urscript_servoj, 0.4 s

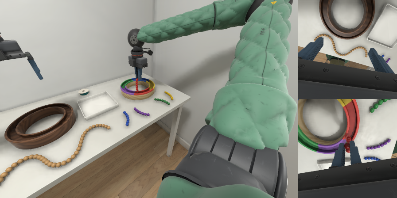R joints -10 120 11 119 116 -75 123, 596 -483 150, 0 -1 -100, -100 1 0, 13. L joints 112 28 -87 103 111 -98 77, 686 -9 261, 0 0 -100, 0 -100 0, 110. Torso joints 445. Camera 120 -67 431, 56 -60 -58, -73 -69 0
servoj([-0.1727, 2.1021, 0.1889, 2.0845, 2.0186, -1.3116, 2.1388]) # right
rq_move(225) # right
servoj([1.9502, 0.4909, -1.5226, 1.7924, 1.9449, -1.7114, 1.3368]) # left
rq_move(0) # left
set_torso([0.445])

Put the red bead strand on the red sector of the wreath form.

servoj([-0.1619, 2.0653, 0.1326, 2.1098, 1.9645, -1.2855, 2.1506]) # right
rq_move(255) # right
